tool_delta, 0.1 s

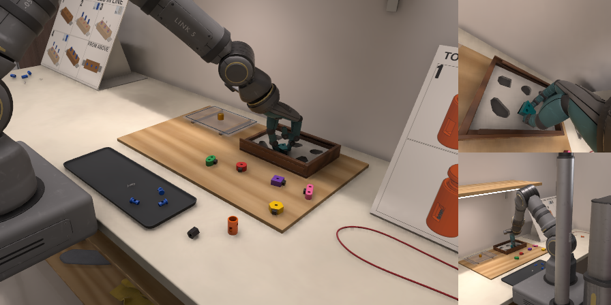R 116 370 730, 1 100 1, 97 -1 25, 7, tips 12 25 105, 13 52 105, 6 37 56. Base. Camera 1165, 0 47 88, 100 -1 0

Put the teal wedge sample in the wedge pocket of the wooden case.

R501499501500490500493t500505499i501494499m500501500 B500500500
